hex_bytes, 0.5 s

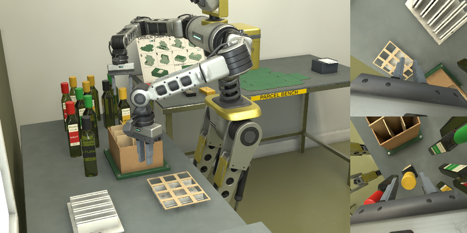R -238 550 1775, 3 98 -21, -99 0 -14, 56. L -109 600 1222, 0 100 0, -76 0 65, 22. Base. Camera 1522, -1 35 94, 100 3 0

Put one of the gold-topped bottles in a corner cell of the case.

8058037FB800800800FFF800800800800800800CC5800800800
